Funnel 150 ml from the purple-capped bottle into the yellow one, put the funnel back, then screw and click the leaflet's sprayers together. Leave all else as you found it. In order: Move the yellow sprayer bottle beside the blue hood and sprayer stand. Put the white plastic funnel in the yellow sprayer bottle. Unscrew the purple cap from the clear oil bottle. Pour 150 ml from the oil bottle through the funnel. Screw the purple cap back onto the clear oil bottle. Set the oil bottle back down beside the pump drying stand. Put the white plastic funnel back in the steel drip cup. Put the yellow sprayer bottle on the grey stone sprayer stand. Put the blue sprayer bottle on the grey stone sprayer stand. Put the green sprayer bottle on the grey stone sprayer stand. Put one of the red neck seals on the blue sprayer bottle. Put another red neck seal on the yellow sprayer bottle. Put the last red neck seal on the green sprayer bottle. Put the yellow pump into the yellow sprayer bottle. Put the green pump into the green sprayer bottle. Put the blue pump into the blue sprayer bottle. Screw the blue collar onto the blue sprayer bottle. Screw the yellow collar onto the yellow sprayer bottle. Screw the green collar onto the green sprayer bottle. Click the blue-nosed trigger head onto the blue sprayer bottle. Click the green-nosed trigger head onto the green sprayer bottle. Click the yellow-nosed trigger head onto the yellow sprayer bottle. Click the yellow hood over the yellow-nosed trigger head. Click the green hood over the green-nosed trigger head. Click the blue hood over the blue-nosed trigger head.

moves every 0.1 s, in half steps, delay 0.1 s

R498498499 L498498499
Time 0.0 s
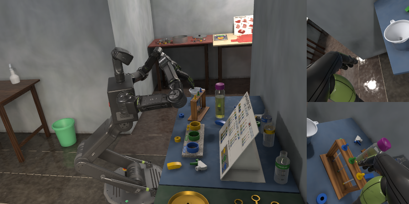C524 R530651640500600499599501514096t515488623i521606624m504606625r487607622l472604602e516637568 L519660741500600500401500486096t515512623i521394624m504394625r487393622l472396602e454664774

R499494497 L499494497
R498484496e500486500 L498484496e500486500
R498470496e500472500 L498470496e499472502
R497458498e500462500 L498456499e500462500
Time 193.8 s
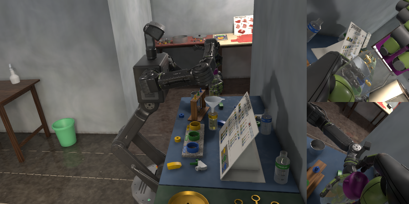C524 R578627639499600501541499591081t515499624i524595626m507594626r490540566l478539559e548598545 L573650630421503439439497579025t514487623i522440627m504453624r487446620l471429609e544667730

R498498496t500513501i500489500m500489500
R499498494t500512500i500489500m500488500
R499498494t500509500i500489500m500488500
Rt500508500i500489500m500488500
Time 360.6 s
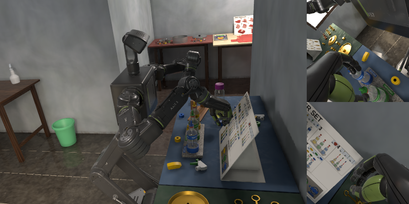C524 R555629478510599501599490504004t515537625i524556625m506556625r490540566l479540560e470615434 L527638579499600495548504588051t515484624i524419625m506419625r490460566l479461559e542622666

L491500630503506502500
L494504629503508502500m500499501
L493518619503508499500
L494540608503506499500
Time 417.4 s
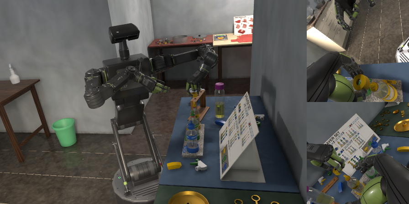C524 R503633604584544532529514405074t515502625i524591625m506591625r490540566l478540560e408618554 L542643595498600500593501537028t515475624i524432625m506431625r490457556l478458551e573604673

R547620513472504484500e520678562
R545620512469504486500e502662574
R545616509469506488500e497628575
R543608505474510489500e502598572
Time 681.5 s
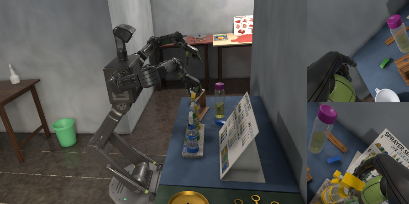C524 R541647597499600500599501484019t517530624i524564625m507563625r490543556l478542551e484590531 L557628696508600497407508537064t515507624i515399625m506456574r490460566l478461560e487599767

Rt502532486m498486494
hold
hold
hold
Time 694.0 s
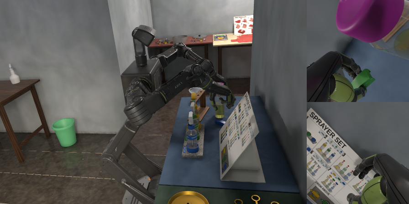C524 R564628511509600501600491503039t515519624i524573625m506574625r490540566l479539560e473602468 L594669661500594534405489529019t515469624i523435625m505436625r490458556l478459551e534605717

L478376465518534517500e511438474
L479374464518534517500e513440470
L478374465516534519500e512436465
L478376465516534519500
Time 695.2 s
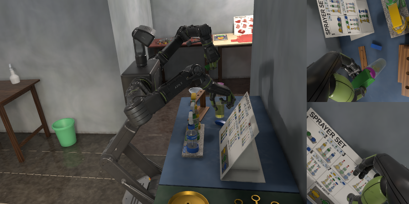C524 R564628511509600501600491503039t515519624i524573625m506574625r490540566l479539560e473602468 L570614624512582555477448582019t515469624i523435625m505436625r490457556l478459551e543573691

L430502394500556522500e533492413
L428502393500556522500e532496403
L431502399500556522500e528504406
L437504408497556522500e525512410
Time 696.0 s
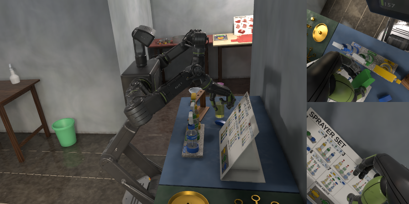C524 R564628511509600501600491503039t515519624i524573625m506574625r490540566l479539560e473602468 L546619584527591533561458567019t515469624i523435625m505436625r490457556l478459551e555575656

L482534480479554517500t502470488e526556486
L480534479479554517500
L481534478481554516500
L483534479481554516500
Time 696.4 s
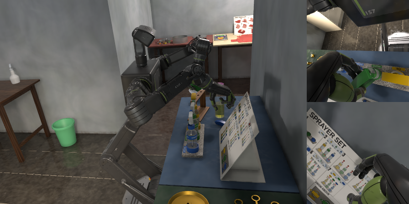C524 R564628511509600501600491503039t515519624i524573625m506574625r490540566l479539560e473602468 L542626578522597508588476541019t514469624i523435625m505436625r490457556l478459551e561587653

L483534479480554518500
L482536480480556518500e510558471
L484536481481554516500e505550467
L485534480481552516500
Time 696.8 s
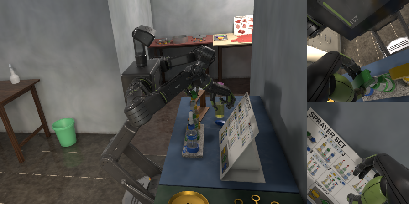C524 R564628511509600501600491503039t515519624i524573625m506574625r490540566l479539560e473602468 L538634572508599487600492504019t514470624i523435625m505436625r490457556l478459551e564601647

L488526482484542513500
L491518489490530508500
L493510495495518504500
hold
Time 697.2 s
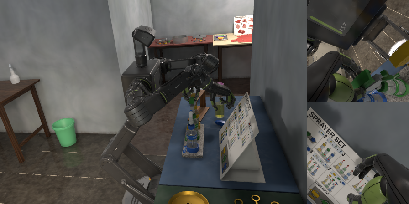C524 R564628511509600501600491503039t515519624i524573625m506574625r490540566l479539560e473602468 L536640568494597477597500476019t514470624i523435625m505436625r490457556l478459551e565610641

hold
L498498503498500499500
hold
hold
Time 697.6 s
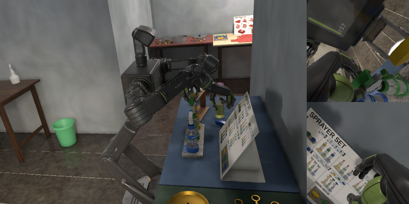C524 R564628511509600501600491503039t515519624i524573625m506574625r490540566l479539560e473602468 L536640568494597476597500475019t514470624i523435625m505436625r490457556l478459551e565611640

L499498502
L498498503498500499500
L494500505491502489500
L490500508484502477500
L489500509483502471500
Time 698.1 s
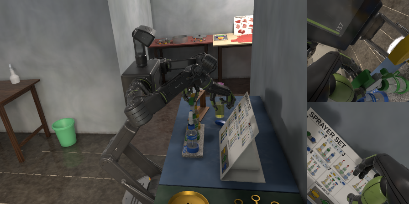C524 R564628511509600501600491503039t515519624i524573625m506574625r490540566l479539560e473602468 L535640568499596472596493474019t514470624i523435625m505436625r490457556l478459551e565611641

L486500510482502470500e501478523
L487500508480504472500e500476524
L489502509482504473500e500482522
L493506507489502485500
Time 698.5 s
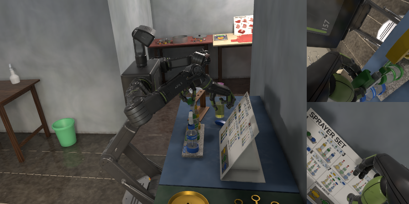C524 R563628511509600501600491503039t515519624i524573625m506574625r490540566l479539560e473602468 L534641568519589459592469475019t514470624i523436625m505436625r490457556l478459551e565606647

L495506504496500495500
L502508501
L507504500
L510500500502500508500
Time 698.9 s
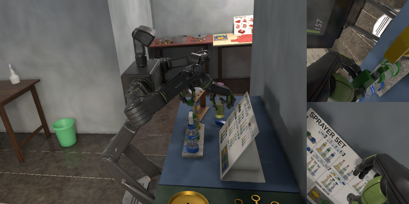C524 R564628511509600501600491503039t515519624i524573625m506574625r490540566l479539560e473602468 L534642569523587456590464475019t514470624i523436625m505436625r490457556l478459551e565606649

L512498501506500523500
L512498501507500532500
L513500499509500533500
L511502498508500530500
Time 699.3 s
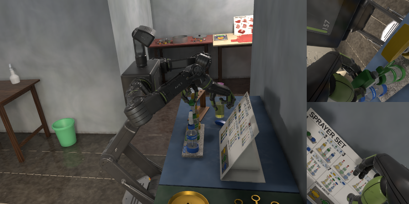C524 R564628511509600501600491503039t515519624i524573625m506574625r490540566l479539560e473603468 L536642568507591460595481474019t514470624i523436625m505436625r490457556l478459551e566611648

L508502498507500529500
L503502499508500520500
L497504501513500506500
L494504498515500496500
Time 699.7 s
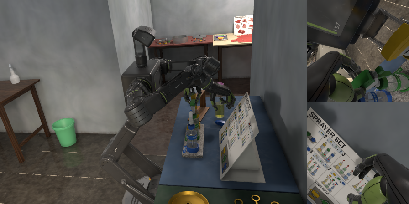C524 R564628511509600501600491503039t515519624i524573625m506574625r490540566l479539560e473603468 L537643568491594466596500474019t514470624i523436625m505436625r490457556l478459551e565616645

L494506498516500494500e496480473
L494506501512500496500
L495506507
L497506508
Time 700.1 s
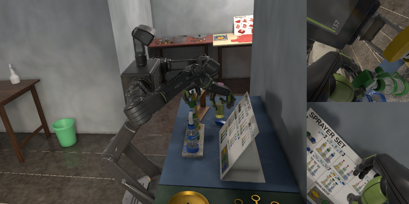C524 R564628511509600501600491503039t515519624i524573625m506574625r490540566l479539560e473602468 L536645567493597476596500473019t514470624i523436625m505436625r490457556l478459551e565613641

L498506506
L498508503
L499510502
L499512502
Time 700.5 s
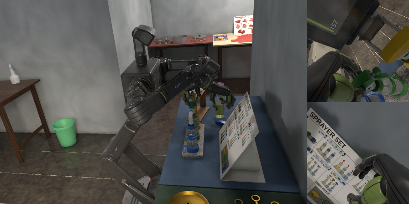C524 R564628511509600501600491503039t515519624i524573625m506574625r490540566l479539560e473602468 L536646568493597475596500474019t514470624i523436625m505436625r490457556l478459551e565615641

L499512502
L499498502
hold
L499500502t505469487m500515494
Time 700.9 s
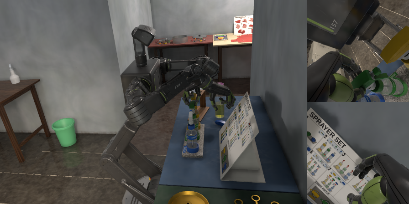C524 R564628511509600501600491503039t515519624i524573625m506574625r490540566l479539560e473602468 L536646568493597475596500474019t513470624i523436625m505436625r490457556l478459551e565615641

hold
hold
hold
Rt500499500i500501500 Lt503479493i499510497m500510496
Lt501495499i500502499m500502499
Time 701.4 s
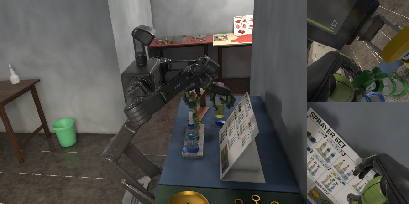C524 R564628511509600501600491503040t515519624i524574625m506574625r490540566l479539560e473602468 L536646568493597475596500473020t514470624i523436625m506436625r490457556l478459551e565615641

Lt500501500i500498500m500499500
Lt500503500i500497500m500497500
Lt500507500i500494500m500494500r500500501l500500501
Lt501510500i500490500m500490500r500500503l500500503
Lt501508500i500494500m500494500r500501503l500501503
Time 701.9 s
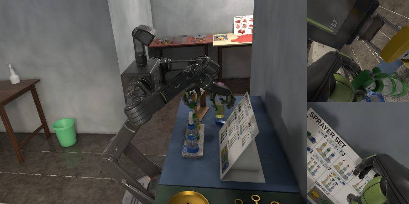C524 R564628511509600501600491503041t515519624i524574625m506574625r490540566l479539560e473602468 L536647568493597476596500473030t514475624i523430625m506430625r490458557l478459552e565615641

Lt501503500r500502506l501502505
L499496502r500502505l501501503
L499488502i501501500r500500504l500500503
L499476504500498500500r500500502l500500502
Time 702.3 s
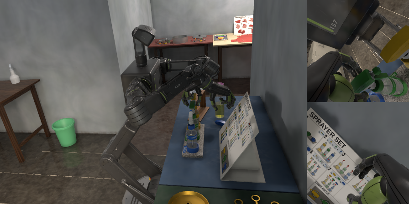C524 R564628511509600501600491503041t515519624i524574625m506574625r490540566l479539560e473602468 L536646568493597476596500473040t515481624i523426625m506426625r490460563l478460556e565615641

L502464508500494500500r500500502
L508460517501486503500
L516464530499470504500r500500502l501500501
R500500507 L525474544498458506500r500500501e506490577
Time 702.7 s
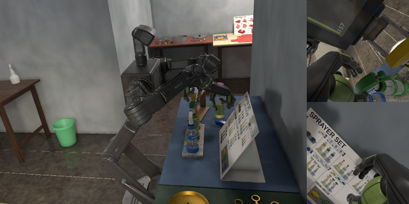C524 R564628511509600501600491503041t515519624i524574625m506574625r490540566l479539560e473602468 L538639570494597475598501481039t515480624i524426625m506426625r490460565l478460558e565612643

R502506518500496500500 L532484556499448509500
R506516538499492502500 L535488563499442509500l500501501
R511532561499486502500 L535490563499440509500
R517546582499482502500 L536492561499440509500
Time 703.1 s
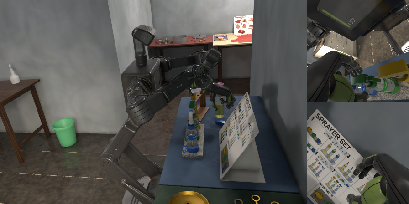C524 R565631516509600501599491507041t515519624i524574625m506574625r490540566l479539560e475601468 L545636582499596473597507521039t515480624i524426625m506426625r490460566l479461559e565612664

R519556596499478502500 L536492561500440507500e470498603
R522560605499476502500e577488522 L536490561500440507500e463492600
R520562608499474502500m500501500e586488530 L536490561499442509500e458494593
R520562608499474502500 L536490561499440509500e453496586
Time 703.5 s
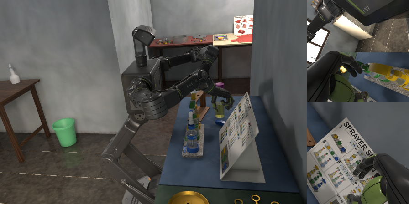C524 R569643537507600501597493524041t515519624i524574625m506574625r490540566l479539560e489599471 L553634595505596474577512562039t515480624i524426625m506426625r490460566l479461560e559612686

R521562607499476502500 L534490560499440509500e448496583
R522560605499476502500 L534490560499442509500e445496576
R521560607499476502500 L534490560500442507500e445494566
R521562604499476502500 L534492560502442508500e444494561
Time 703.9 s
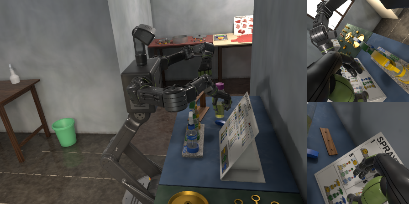C524 R573657561504600501591496542041t515519624i524574625m506575625r490540566l479539560e509599481 L561633608510597477542517589039t515480624i524426625m506426625r490460566l479461560e547611705

R521562604499476502500 L535490558502440508500e446490550
R522560605499476502500 L536488557500440507500
R522562602499474502500 L534490557499440509500
R521560600499476502500 L534488557499440509500
